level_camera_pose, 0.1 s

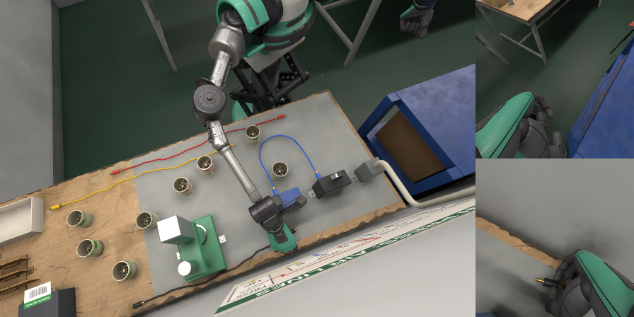R 110 811 61, 20 96 22, 36 14 -92, 3, tips 17 33 107, 18 59 108, 6 44 74, -10 40 66, -21 39 60. L 604 627 718, 26 86 -44, -17 -40 -90, 13, tips 17 -27 106, 17 -67 107, 7 -43 74, -10 -41 66, -22 -39 59. Base. Camera 1609, -7 92 39, 100 8 0
R527703265520596522536514408003t500500500i500500500m500500500r500500500l500500500 L651657430526586456483460410013t500500500i500500500m500500500r500500500l500500500 B500500500

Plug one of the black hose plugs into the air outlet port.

R527703265520596522536514408000t501509495i502491494m500500499l500500498 L651657429526586456483460410013i500500501m500499499
